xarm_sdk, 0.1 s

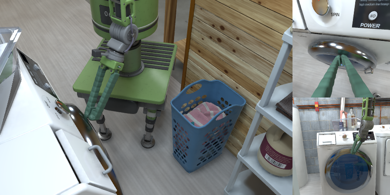R 675 47 774, 55 -27 -79, -44 -90 0, 0. Camera 1317 390 1509, -72 -16 -68, -21 98 0
arm.set_servo_cartesian([675.2, 47.5, 773.8, -179.8, -37.9, -26.2])
arm.set_gripper_position(0)

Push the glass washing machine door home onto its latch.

arm.set_servo_cartesian([661.6, 58.7, 779.8, -180.3, -38.2, -26.4])
arm.set_gripper_position(243)
